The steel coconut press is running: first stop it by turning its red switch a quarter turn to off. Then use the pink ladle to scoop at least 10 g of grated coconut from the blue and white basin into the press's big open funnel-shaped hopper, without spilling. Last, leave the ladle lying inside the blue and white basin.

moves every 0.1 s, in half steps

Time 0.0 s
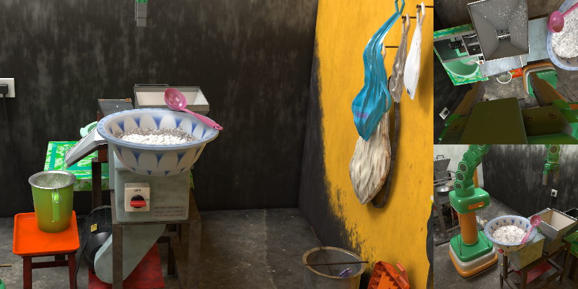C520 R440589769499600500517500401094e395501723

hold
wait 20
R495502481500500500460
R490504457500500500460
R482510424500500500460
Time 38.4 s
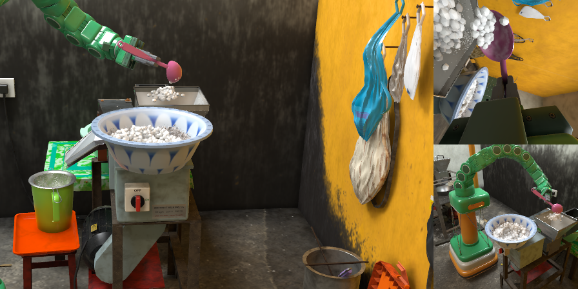C520 R455617757582521447538411524008e363553761

R487516499575530548500
R485518499573530548500e570382434
R484516502574532552500e576398416
R484516504573530554500e584416404
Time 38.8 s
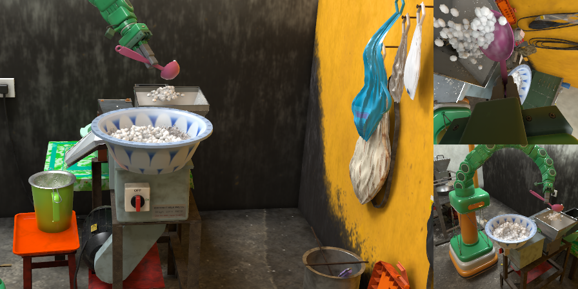C520 R451621757551575458567435465008e378528748

R485512506571528555500e590432396
R486508510567526554500e594452397
R486506510560526553500e595472399
R491502506542518537500e567488428
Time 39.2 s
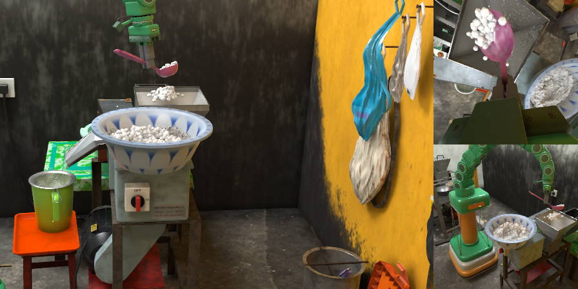C520 R448622760510599496571490430008e397516727

R498500500e529496468
R498502499503500503500e507500494
hold
R501502496
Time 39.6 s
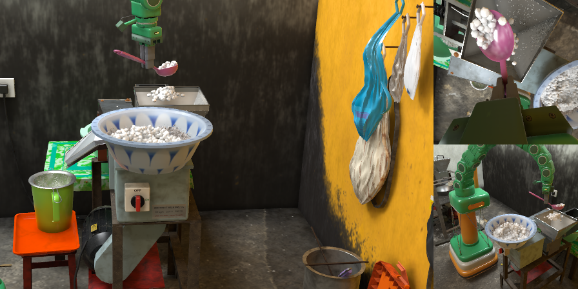C520 R447622761503600504569501428008e401516723

hold
hold
hold
R496520499503502503500
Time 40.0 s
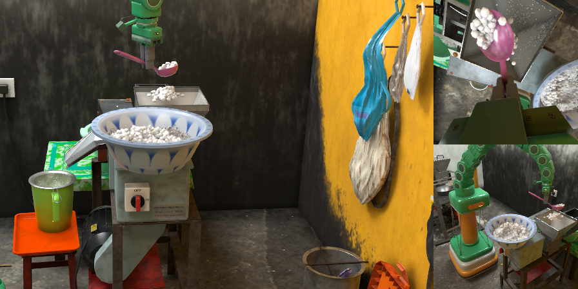C520 R447623760503600504569501428008e401516723

R490540500508504508500
R487548499511504510500
R487552497511504510500
R492568500
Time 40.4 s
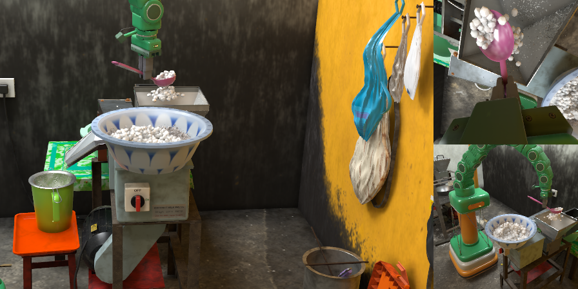C520 R445633760497599511566510426008e406521720

R499572502
R500524500
R501466506
R505458538
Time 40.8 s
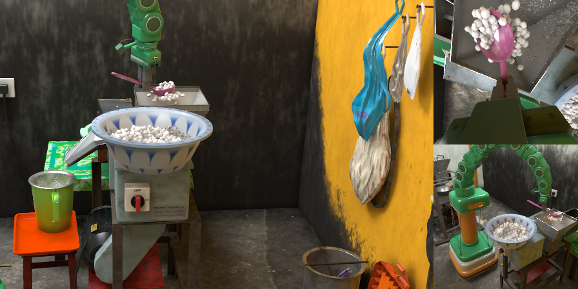C520 R445638761497599512566511426008e408525721

R505484565
R504526549
R500548518
R499516502
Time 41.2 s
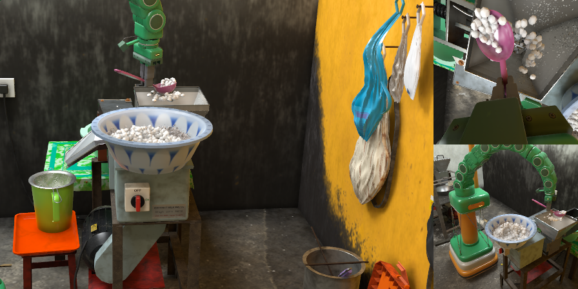C520 R445641770496599511566511426008e409530728

R495466495502500500500
R471460472
R447486453
R460524464
